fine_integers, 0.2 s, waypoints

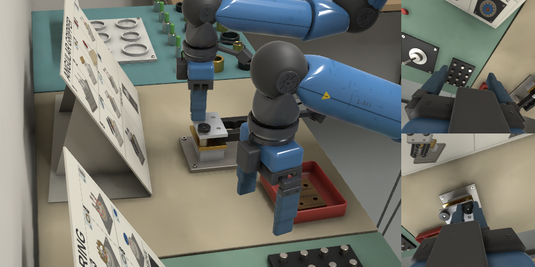R 540 -197 91, 0 0 -100, -15 -99 0, 24. L 533 217 163, 0 0 -100, 24 -97 0, 94. Base. Camera 819 961 770, -20 -83 -52, -98 22 4
54045,-19700,9065,-31318,2368,13,2413,53339,21689,16276,31152,3802,-28,9400,0,0,0

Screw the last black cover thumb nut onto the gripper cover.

54166,-19738,9042,-29940,9483,12,14,53394,21674,16248,31154,3803,-37,9400,-12,8,0
